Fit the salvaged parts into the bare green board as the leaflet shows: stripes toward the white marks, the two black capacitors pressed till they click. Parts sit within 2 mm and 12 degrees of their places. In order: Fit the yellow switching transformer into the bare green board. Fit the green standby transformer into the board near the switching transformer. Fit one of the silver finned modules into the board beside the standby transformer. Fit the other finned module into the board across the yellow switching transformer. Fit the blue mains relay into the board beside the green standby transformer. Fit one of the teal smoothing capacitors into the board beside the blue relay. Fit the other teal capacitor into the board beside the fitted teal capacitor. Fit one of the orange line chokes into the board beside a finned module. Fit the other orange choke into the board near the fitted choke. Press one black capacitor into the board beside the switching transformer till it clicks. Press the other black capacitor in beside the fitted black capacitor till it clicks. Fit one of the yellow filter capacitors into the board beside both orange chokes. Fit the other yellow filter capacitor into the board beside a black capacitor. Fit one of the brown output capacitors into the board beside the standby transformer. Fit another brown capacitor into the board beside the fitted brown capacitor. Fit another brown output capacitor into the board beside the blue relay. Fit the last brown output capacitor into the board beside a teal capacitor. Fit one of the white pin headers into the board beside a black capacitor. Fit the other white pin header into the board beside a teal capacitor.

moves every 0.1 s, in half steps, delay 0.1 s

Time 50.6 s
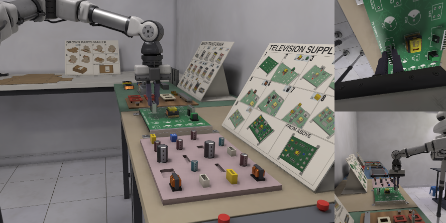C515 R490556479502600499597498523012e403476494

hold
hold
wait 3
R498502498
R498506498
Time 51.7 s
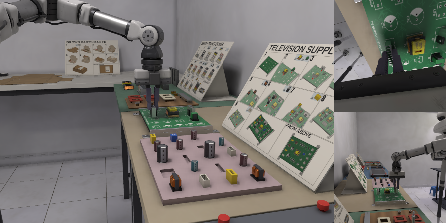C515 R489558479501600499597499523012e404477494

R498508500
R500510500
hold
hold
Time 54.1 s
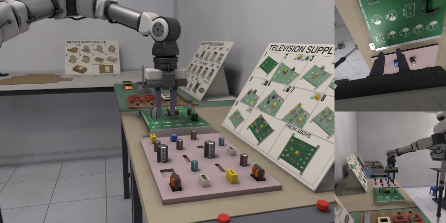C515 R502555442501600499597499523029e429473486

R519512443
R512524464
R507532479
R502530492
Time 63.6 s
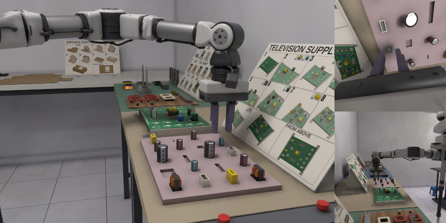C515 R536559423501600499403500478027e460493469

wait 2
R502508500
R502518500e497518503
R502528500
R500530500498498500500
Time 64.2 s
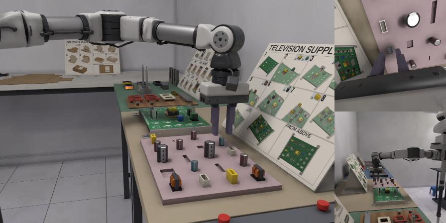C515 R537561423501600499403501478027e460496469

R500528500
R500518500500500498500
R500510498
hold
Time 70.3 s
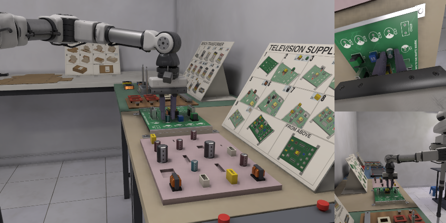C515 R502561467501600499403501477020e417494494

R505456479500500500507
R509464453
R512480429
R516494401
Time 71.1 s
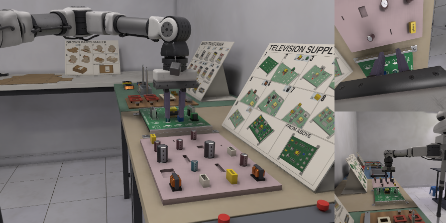C515 R507555435500600500403500477027e435489487

R520500375
R520500375
R521500380
R520500386
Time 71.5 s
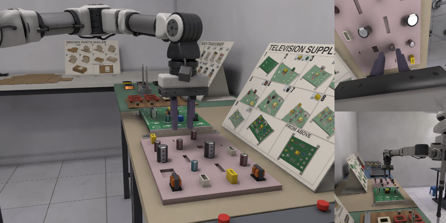C515 R512555410500600499403500477027e452489476

R517502397
R514502413
R512504431
R507512450
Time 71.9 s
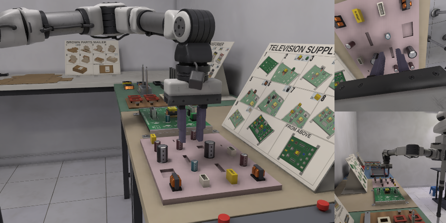C515 R515555392500600499403500477027e463489465

R506520466
R504520482
R502514490
hold
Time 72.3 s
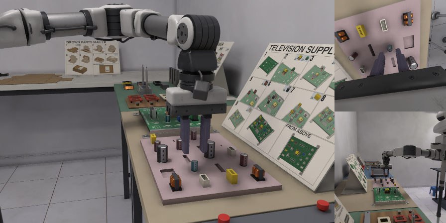C515 R516558387500600499403500477027e466491462

hold
hold
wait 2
R500510500
R500520500
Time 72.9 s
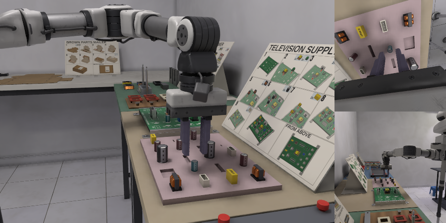C515 R516560387500600499403500477027e466491462

R500530500
R500532500500500498500
R500526500
R500518500
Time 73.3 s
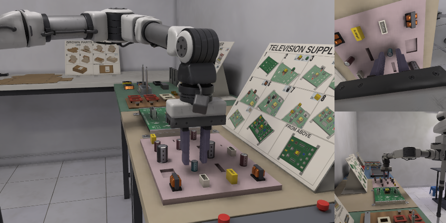C515 R516565387501600499403501477027e467494462

R500510500
R500504500
hold
R500500500500500500473
hold
R500500500
hold
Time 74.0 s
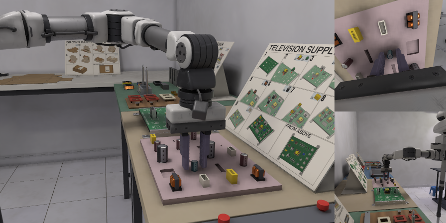C515 R516566387501600499403501477027e467495462

hold
hold
hold
hold
R500488500
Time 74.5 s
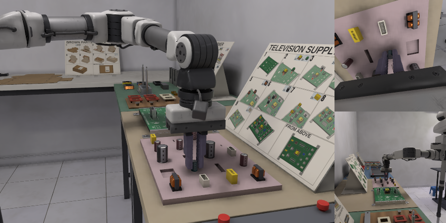C515 R516566387501600499403501477012e467495462

R500472500e497494503
R500448502
R498434508
R494438527
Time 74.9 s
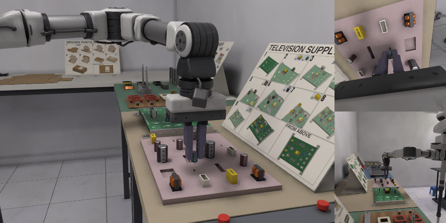C515 R516557388501600499403501477012e466491462

R487456548
R477478581
R470492604
R466500623
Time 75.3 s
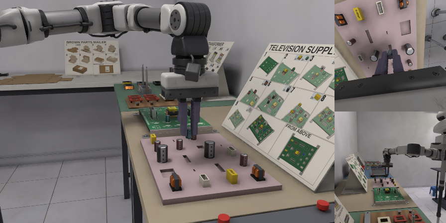C515 R511551402501600499403501477012e456488473

R462500629
R461500633
R460500630e396508560
R462500631
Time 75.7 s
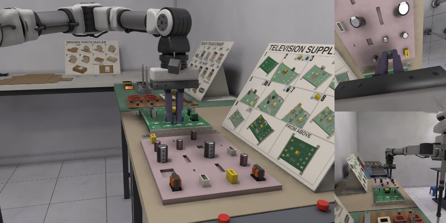C515 R504552428501600499403501477012e435488487

R462500629
R464500623
R466500611
R473502592
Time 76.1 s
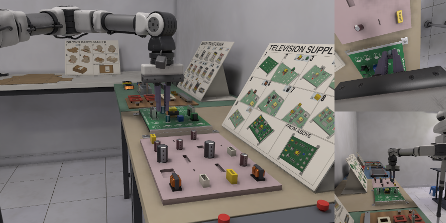C515 R496552452501600499403501478012e416489494

R479504573
R485518550
R490530533
R494540515
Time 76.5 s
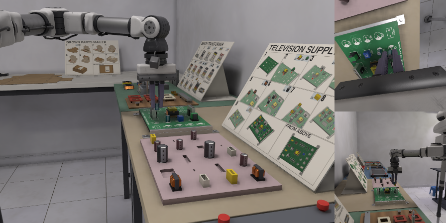C515 R493555464501600500403501478012e409490496

R499540506
R500530500
R500518500
R500506500500500500500
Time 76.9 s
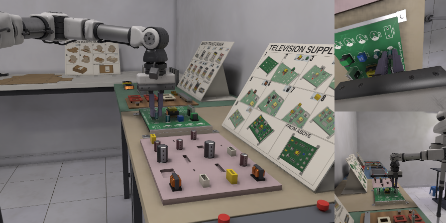C515 R493561465501600500403501477012e409493496

R500502500
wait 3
R498504500
R498508500
R498510500
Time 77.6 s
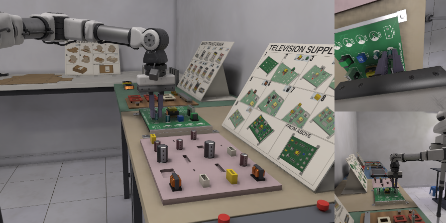C515 R492562465501600500403501477012e408494496

R500508500
R500510500
R500510500
hold
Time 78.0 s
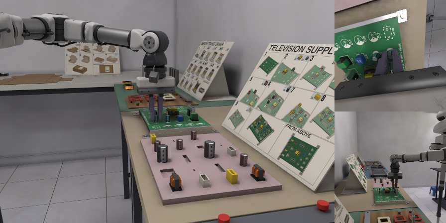C515 R492563465501600500403501477012e409495496

hold
R500502500500500500510
R500502500500500500508
hold
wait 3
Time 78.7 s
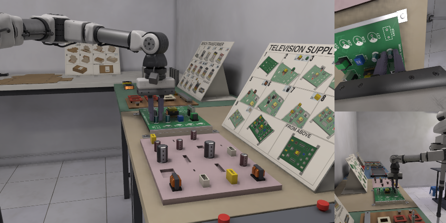C515 R492564465501600500403501477020e409495496

hold
hold
R500488500
R500474498
R500458490
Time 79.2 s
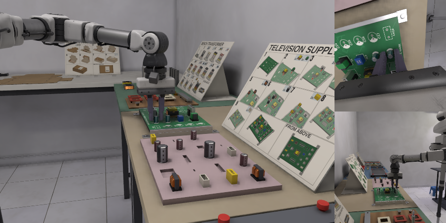C515 R492562465501600500403501477020e408494496

R504454474500500500510
R508464446
R512482419
R517496391e565502486
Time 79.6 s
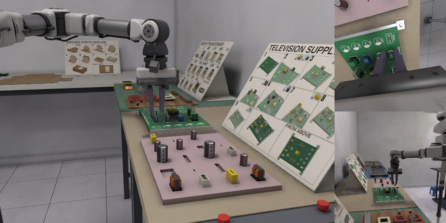C515 R494555455501600500403501477026e413490495

R518500375
R518500367
R518498367
R516500366
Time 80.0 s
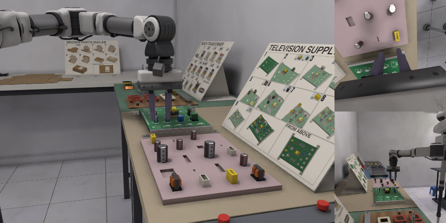C515 R497555429501600500403501477030e431490489

R516500366
R519500365
R518500367
R518502369
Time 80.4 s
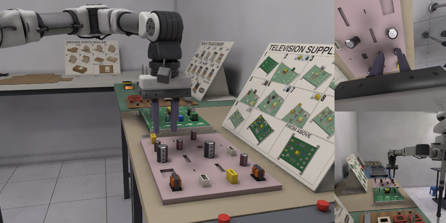C515 R501555403500600500403500477030e451489477

R517502373
R514500384
R513500398
R510504420
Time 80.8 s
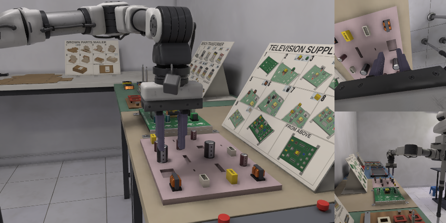C515 R504555379500600500403500477030e467489460

R508510438
R505522462
R503530478
R500528490
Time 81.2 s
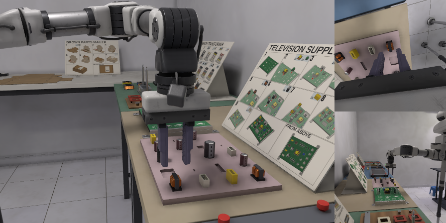C515 R505559370500600499403500477030e472491453

R501516496
R500508500
hold
hold
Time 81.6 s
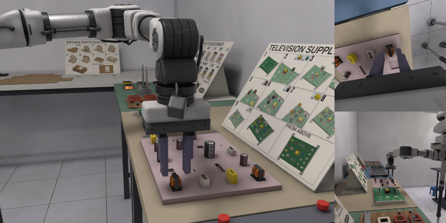C515 R505561369501600499403500477030e473492453

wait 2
R500506500
R500512500
R500518500
R500520500
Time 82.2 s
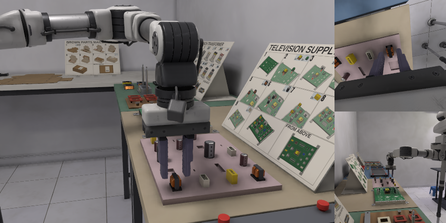C515 R505563370500600499403500477030e473493453

R500518500498500500500
R502514500
hold
hold
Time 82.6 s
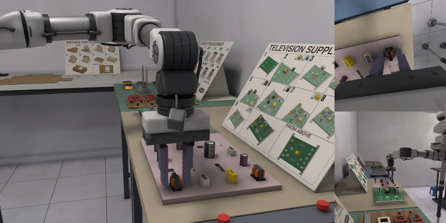C515 R506566370501600498403500477030e473495453

hold
R498500500500500500470
hold
hold
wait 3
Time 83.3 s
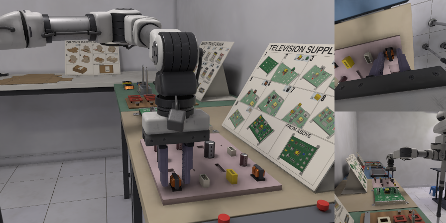C515 R505566370501600498403500477030e473495453

hold
hold
hold
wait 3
R502490500
